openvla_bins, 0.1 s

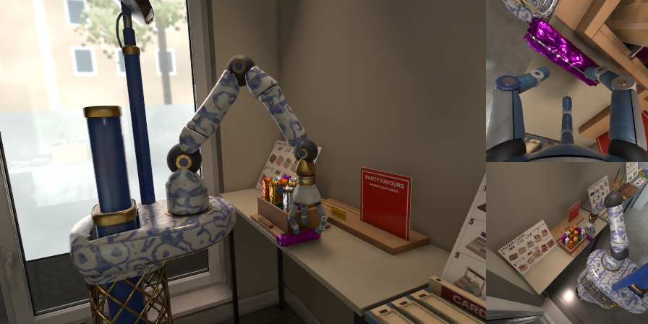R 208 212 950, 6 97 22, 89 -15 43, 62, tips 0 -39 147, 34 20 147, -34 20 147. Base. Camera 449, -5 -98 -18

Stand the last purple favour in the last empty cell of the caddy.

114 129 125 127 132 128 112 128 128 128 128 128 128 128 128 128 128 128 128
